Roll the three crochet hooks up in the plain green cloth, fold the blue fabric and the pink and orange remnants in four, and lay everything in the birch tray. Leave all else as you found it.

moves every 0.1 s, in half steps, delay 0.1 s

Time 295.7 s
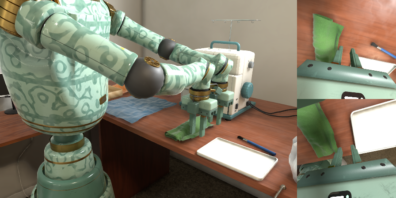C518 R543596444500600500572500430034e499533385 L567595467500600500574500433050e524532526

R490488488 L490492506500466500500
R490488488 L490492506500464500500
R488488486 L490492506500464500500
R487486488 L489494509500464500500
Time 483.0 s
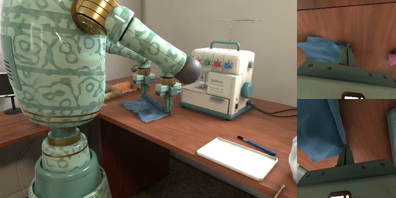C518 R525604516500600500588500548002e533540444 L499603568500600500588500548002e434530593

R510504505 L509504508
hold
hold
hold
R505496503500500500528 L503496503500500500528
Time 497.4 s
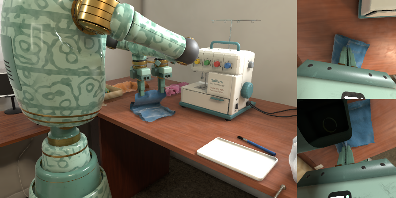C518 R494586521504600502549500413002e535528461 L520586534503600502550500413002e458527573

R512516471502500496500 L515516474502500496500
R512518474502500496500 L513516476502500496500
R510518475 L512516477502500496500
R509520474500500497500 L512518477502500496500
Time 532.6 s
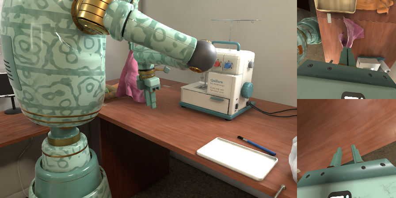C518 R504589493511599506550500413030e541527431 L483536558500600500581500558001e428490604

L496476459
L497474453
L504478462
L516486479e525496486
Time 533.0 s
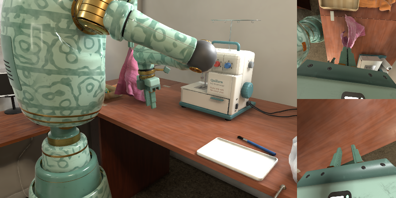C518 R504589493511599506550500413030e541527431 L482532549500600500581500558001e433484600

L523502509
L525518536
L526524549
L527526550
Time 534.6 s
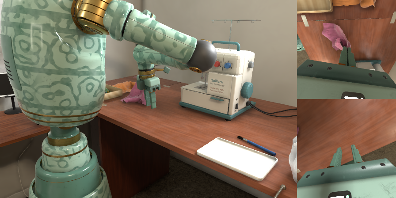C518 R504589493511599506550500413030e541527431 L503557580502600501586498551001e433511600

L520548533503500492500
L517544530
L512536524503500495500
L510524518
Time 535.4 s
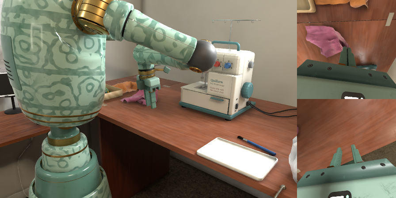C518 R504589493511599506550500413030e541527431 L508570589507600504586492550001e433519598

hold
L505500496 B500500502
L512498490502502499500 B500500507
L518498484502506499500 B500500511
L523498481500506500500 B500500515
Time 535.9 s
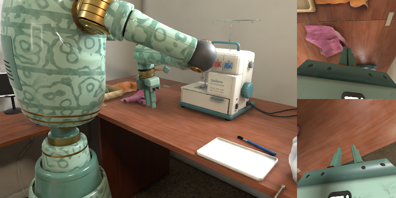C518 R504589495511599506551500414030e541527433 L508570588508600505586491550001e433519597

L527500477500506500500 B500500518
L532500476499508498500 B500500520
L533498474499508498500 B500500520
L530498474500508500500 B500500519
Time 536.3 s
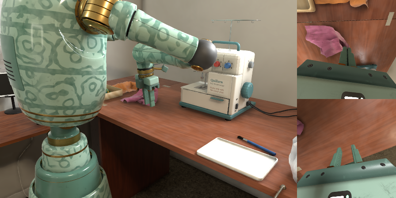C518 R503589500510599507556500417030e544527440 L508570589508600504586492550001e432519594

L527498477502508499500 B500500518
L523500481502506499500 B500500516
L517500486500504500500 B500500512
L509498492 B500500507
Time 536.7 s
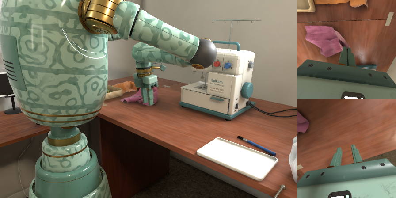C518 R501589503510599507560500420030e545527446 L508570589508600504586491550001e432519592

L505498496
hold
hold
hold
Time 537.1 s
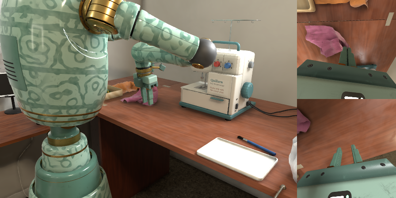C518 R501589504510599507560500420030e545527446 L508570589507600504586491551001e432519591

R489498518498498501500
R477498538497498503500
R466496558497496505500
R457496570495494507500
R453496577494494508500
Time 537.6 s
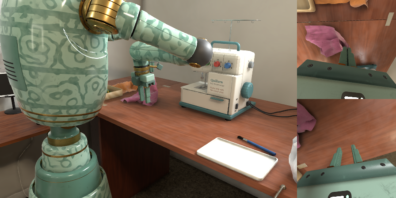C518 R496589513507600505562500422030e542528460 L508570589507600504586491551001e432519591

R453496577494494508500
R454500576495494507500
R455502577497494505500
R458506580498494504500e449514567
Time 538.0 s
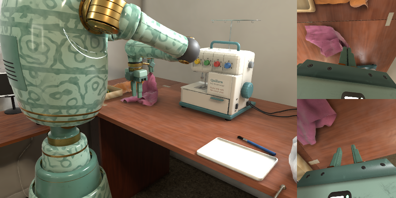C518 R486589530502600500565499424030e534528478 L508570589507600504586491551001e432519591

R460510579500496503500e446518559
R462516579
R465518579503498500500
R465518579503496500500
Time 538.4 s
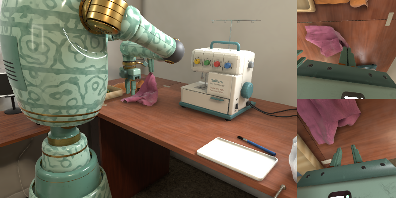C518 R477591547500600499567499426030e521531492 L508570589507600504586491551001e432519591

R465518577
R472516560502498499500
R481512542
R493506522
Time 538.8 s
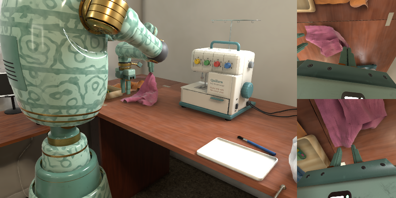C518 R470595561500600499569499427030e508532501 L508570589507600504586491551001e432519592

hold
R500498500
hold
hold
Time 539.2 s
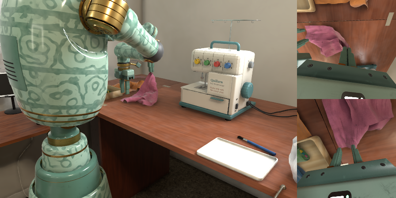C518 R470595563500600500569500427030e507532501 L508570589507600504586491551001e432519592

R499500498
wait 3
R496506501500498500500
R494514505500496500500
R492520506501496502500
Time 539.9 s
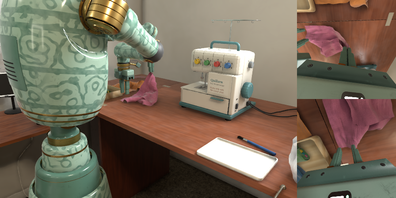C518 R469596564500600500569500428030e506532501 L508570589507600504586491551001e432519592

R494526508501496502500
R495528507500496500500
R495528504
R497524500
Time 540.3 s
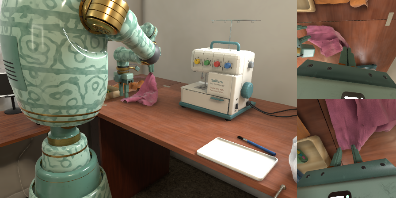C518 R468602565499600500571500430030e502535502 L508570589507600504586491551001e432519592

R500516500
hold
hold
R499500498
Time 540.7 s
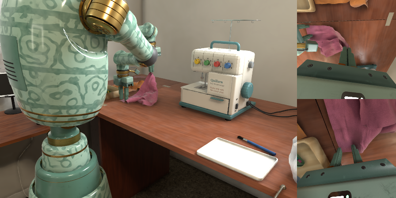C518 R468605565499600500571500430030e501536502 L508570589507600504586491551001e432519592

hold
hold
R500500500
R500502500
R499504498
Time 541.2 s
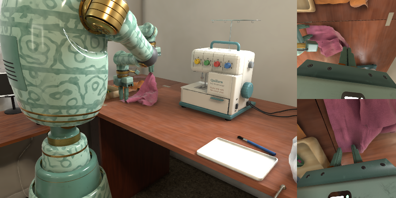C518 R468605565499600500571500430030e501536501 L508570589507600504586491551001e432519592

R499504498
R500504500
R500504500
hold
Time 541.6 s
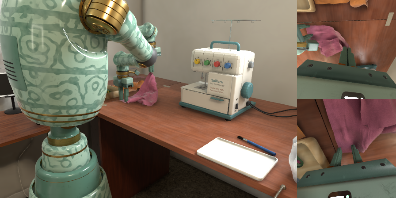C518 R468606565499600500572501430030e501537501 L508570589507600504586491551001e432519591

hold
R500504500
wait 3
R500504500501500502500
hold
hold
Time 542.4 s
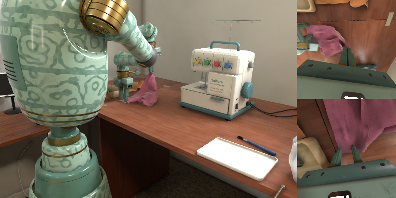C518 R468606565499600501572501430030e501537501 L508570589507600504586491551001e432519591

hold
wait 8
R500504497502500499500
hold
hold
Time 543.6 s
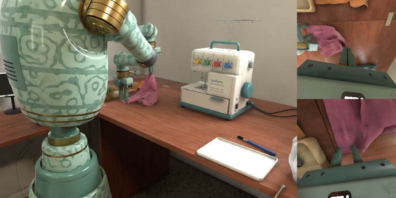C518 R468606565499600501572501430030e501537501 L508570589507600504586491551001e432519591

R500504500
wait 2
R500504500500500500496
hold
R502504499500500500496
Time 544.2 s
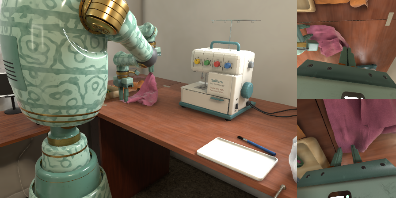C518 R468606565499600501572501430026e501537501 L508570589507600504586491551001e432519591

R500504497500500500496
R500504497500500500496
R499504498500502500496
R500504500500502500496
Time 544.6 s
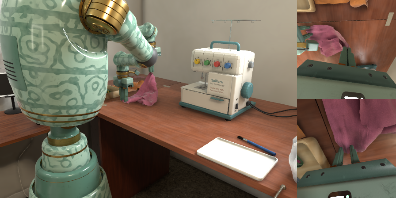C518 R468606565499600501572501430019e501537501 L508570589507600504586491551001e432519591

R500504500500500500496
R499504498500500500496
R499504498500500500496
R500504497500500500497
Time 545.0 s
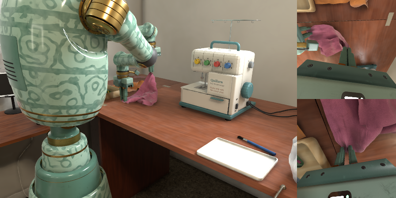C518 R468606565499600501572501430011e501537501 L508570589507600504586491551001e432519592

R500504497500500500497
hold
R500504500500500500497
hold
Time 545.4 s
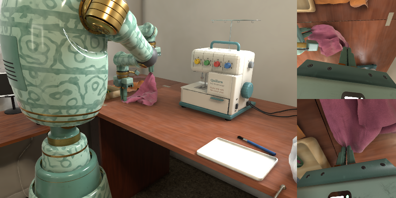C518 R468606565499600501572501430002e501537501 L508570589507600504586491551001e432519592

hold
hold
hold
R499502498500500500506
R500504500
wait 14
R502492496 L497494500498492501500
R505480493500498500500 L494490500498482501500
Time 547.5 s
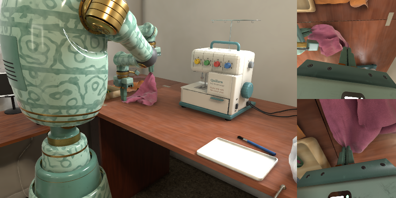C518 R468606565499600500572501430002e501537501 L508570589507600504586492551001e432519592

R506466492500496500500 L490484501497474503500
R507456489500496500500 L488480502495468504500
R505452488499494498500 L488478502495466504500
R508452488499494498500 L487478500497466505500
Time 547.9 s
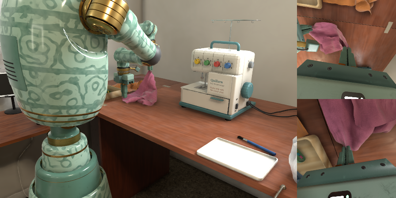C518 R469598563500600501574501432002e507533500 L506567589505600503573495568001e431516593

R508454485499494498500 L486478499497464505500
R510454484498494501500 L486478499497464505500
R510450481498492501500 L484476500497466503500
R513448478499488498500 L484476500497466503500
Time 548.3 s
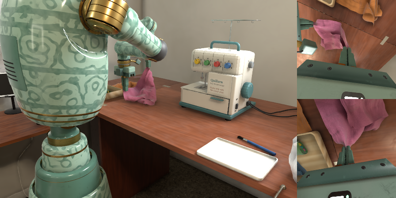C518 R471588560500600500577501436002e513528499 L503562589501600501553499585001e430511595

R514448473499484498500 L484476500498466501500
R515446469500482500500 L484478500500466500500
R517446464498482501500 L483476499500466500500
R517446464497480500500 L485476497500466500500
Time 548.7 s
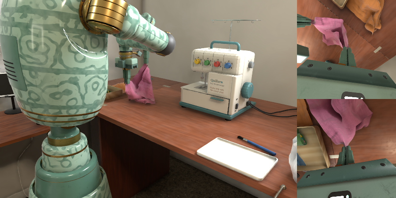C518 R475577554500600501584501446002e521522496 L500557589500600500530500595001e427506597

R517446464497480500500 L483476499500466500500
R519446463500480500500 L482476497498466501500
R517448462500482500500 L481474493498466501500
R517448462497480500500e529470478 L479474491500466500500
